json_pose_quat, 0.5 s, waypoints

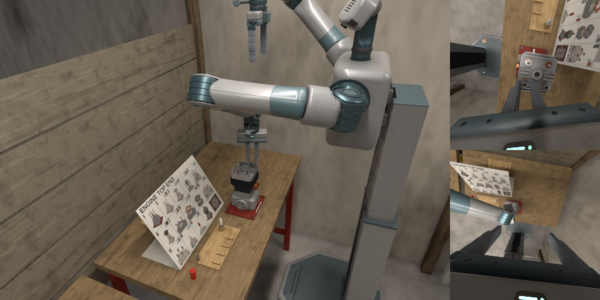R 438 -61 705, 0 0 -100, 0 -100 0, 128. L 435 43 241, 0 0 -100, 95 30 0, 23. Base. Camera 50 1110 977, 38 -78 -50, -91 -40 -6
{"right": {"position": [0.438, -0.061, 0.705], "rotation": [0.000, -1.000, 0.000, 0.001], "gripper": 0.128}, "left": {"position": [0.435, 0.043, 0.241], "rotation": [0.000, 0.591, 0.807, 0.002], "gripper": 0.023}, "base": [0.000, 0.000, 0.000]}

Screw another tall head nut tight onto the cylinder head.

{"left": {"position": [0.435, 0.042, 0.240], "rotation": [0.001, 0.004, 1.000, 0.002]}}
